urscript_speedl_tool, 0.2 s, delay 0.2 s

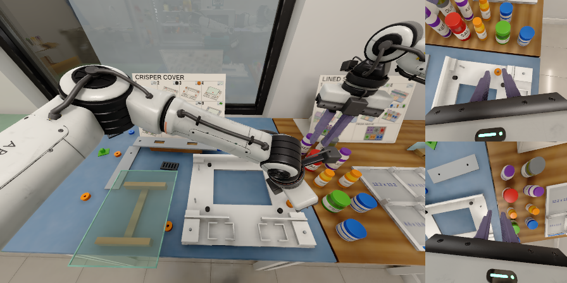R 339 316 321, 0 100 0, 94 0 -35, 24. L 243 417 189, 48 87 12, 25 0 -97, 33. Base. Camera 497, 0 71 71, 100 0 0

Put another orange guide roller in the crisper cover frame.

speedl(in_tool([0.000, 0.000, 0.000, 0.00, 0.00, 0.00]), a=5) # right
rq_move(207) # right
speedl(in_tool([-0.177, -0.116, -0.099, 0.61, -0.05, -1.06]), a=5) # left
rq_move(174) # left
set_base([0.000, 0.000, 0.00])
